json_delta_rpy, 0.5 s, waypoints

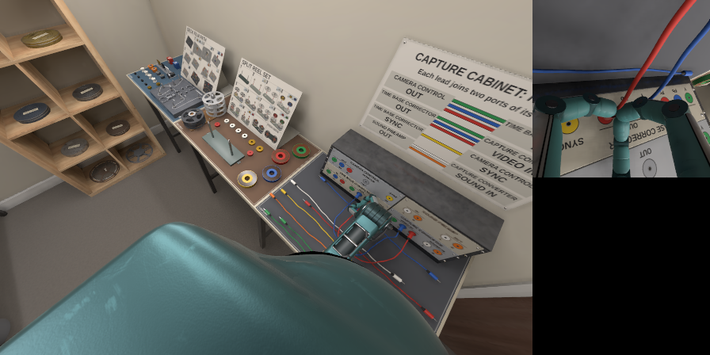R 575 -3 918, 64 40 -66, 7 82 57, 2, tips 0 -15 137, 3 2 137, -9 5 135. Base. Camera 80 48 1614, 40 37 -84, 68 -73 0

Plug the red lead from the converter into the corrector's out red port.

{"arm": {"position": {"x": -2.5, "y": -1.6, "z": 1.8}, "grip": 0.12, "thumb": {"thumb_x": 0.0, "thumb_y": -5.1, "thumb_z": -0.1}, "index": {"index_x": 13.7, "index_y": 8.1, "index_z": -0.1}, "middle": {"middle_x": -8.1, "middle_y": 4.5, "middle_z": 0.9}}}
